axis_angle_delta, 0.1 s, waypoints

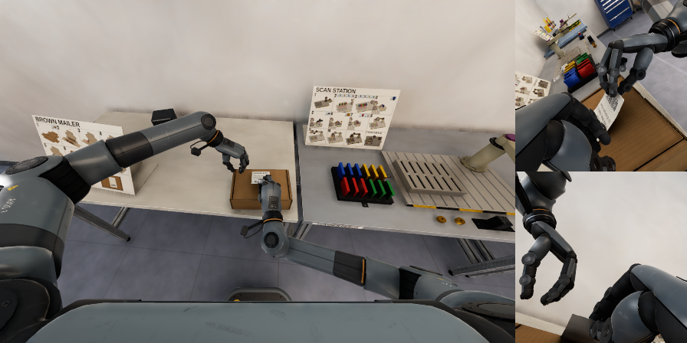R 498 -13 137, 83 22 -51, 55 -21 81, 0, tips 17 39 123, 24 50 124, 6 54 124, -14 43 56. L 560 84 146, -7 -3 -100, 1 100 -3, 14, tips 17 -31 124, 25 -63 125, 6 -62 125, -14 -63 121. Base. Head 0 51. Camera 126 0 671, 63 0 -78, 0 -100 0

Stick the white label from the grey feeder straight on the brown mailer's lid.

right position: -0.5 0.0 -1.4; rotation: 0.17 -0.05 0.98 0.5; thumb: 0.3 0.9 -0.3; index: -0.1 -0.8 -0.3; middle: 0.0 -0.3 -0.2; ring: 0.0 0.0 0.0
left position: -0.1 -4.7 -0.6; rotation: -0.18 -0.98 -0.01 0.1; gripper: 1.4; thumb: 0.0 0.0 0.0; index: 0.0 0.0 -0.1; middle: 0.0 0.1 0.0; ring: 0.0 0.0 0.0
base: 0.0 0.0 0.0
head: -0.2 0.0
